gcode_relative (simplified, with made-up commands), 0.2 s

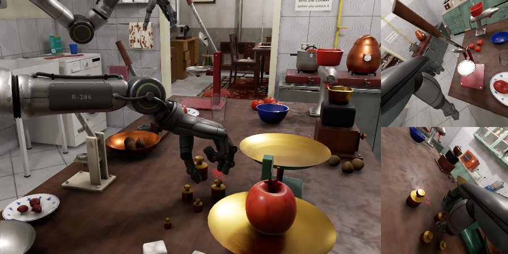R 528 -582 61, 17 -12 -98, 99 1 17, 48, tips 18 23 148, 28 88 149, 7 89 149, -12 48 79, -26 46 71. L 729 265 367, 0 0 -100, -100 0 0, 114, tips 18 13 147, 25 -124 148, 5 -124 149, -15 -125 145, -33 -123 122. Camera 191 -1195 403, 40 86 -32, 90 -43 -1

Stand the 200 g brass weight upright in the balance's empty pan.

T1 G91 G1 X5.5 Y-7.5 Z-15.0 A0.0 B0.0 C0.0 S48.0
T1 M100 (index) 0.0 -1.7 0.0
T1 M100 (middle) 0.0 -1.1 0.0
